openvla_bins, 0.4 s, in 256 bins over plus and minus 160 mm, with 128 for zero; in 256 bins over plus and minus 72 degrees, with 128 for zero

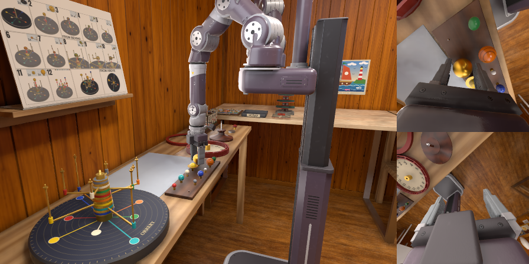R 309 -235 1457, 0 97 24, 75 -16 65, 94. L -5 120 1093, 0 97 25, 50 22 -84, 53. Base. Camera 426, 0 -97 -24

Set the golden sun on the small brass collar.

128 128 128 128 128 128 255 128 128 128 128 128 128 4 128 128 128
